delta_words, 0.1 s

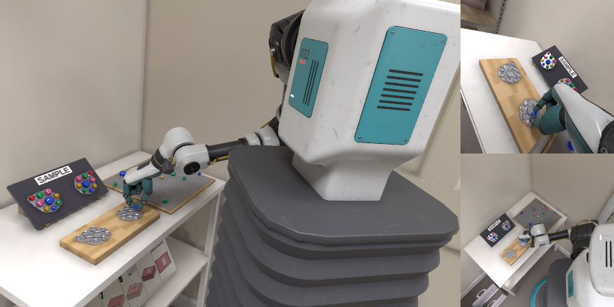R -192 533 816, 0 100 1, -100 0 -6, 0, tips 15 37 124, 16 59 125, 7 45 63, -10 43 56, -22 42 51. Base. Camera 591, 6 38 92, 99 -15 0

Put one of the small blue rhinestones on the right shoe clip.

R right 6 near 9 tipaway 0 close 1t501510497i501490497m500500500r499501499l501499500 B500500500
